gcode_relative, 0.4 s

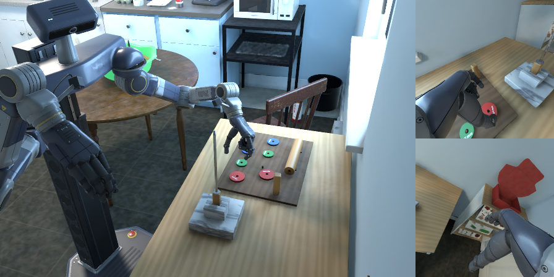R 486 -340 428, 0 0 -100, 100 0 0, 96, tips 15 -12 123, 21 106 124, 4 106 125, -13 107 122, -28 104 102. L 507 252 120, -3 -47 -88, -100 6 0, 45, tips 15 -4 123, 15 -85 119, 6 -44 75, -10 -40 66, -21 -39 60. Base. Camera 1034 -708 933, -46 69 -56, 84 54 -4

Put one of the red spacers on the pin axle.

T2 G91 G1 X0.1 Y-0.3 Z-52.9 A0.2 B-0.1 C-9.4 S39.2
T2 M100 (thumb) -0.8 -2.4 -2.9
T2 M100 (index) 0.1 0.2 -0.9
